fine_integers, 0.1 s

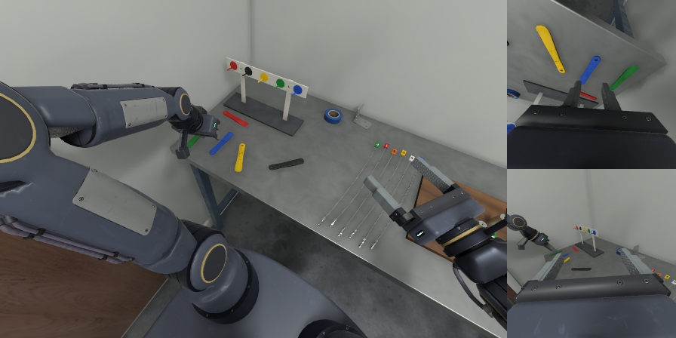R 376 -61 222, 56 83 -7, 83 -56 -5, 110. L 355 406 75, 47 8 -88, -32 94 -9, 38. Camera 31 39 579, 48 31 -82, 54 -84 0
37564,-6060,22157,-17076,-8565,-15534,11000,35504,40565,7462,-4584,26055,-104,3844

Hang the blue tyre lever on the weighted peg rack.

37544,-6066,22164,-17069,-8567,-15540,11000,35964,40486,6840,-2687,27021,52,3844
